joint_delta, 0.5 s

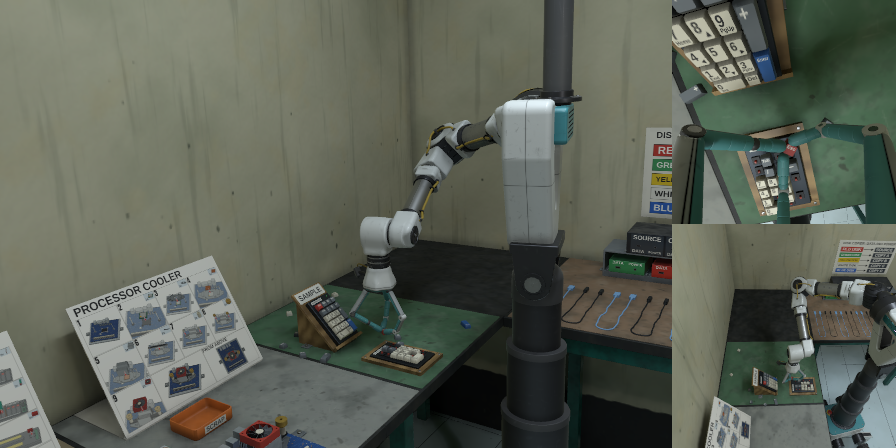R joints 75 44 -121 121 57 -63 -128, 409 -152 27, 0 0 -100, -81 -58 0, 10, tips 0 -4 166, 13 6 168, -14 7 168. Torso joints 504. Base. Camera -156 1266 724, 42 -88 -24, -91 -42 -6

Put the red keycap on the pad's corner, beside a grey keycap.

R535407445503497519246490t500500500i496500498m504499499
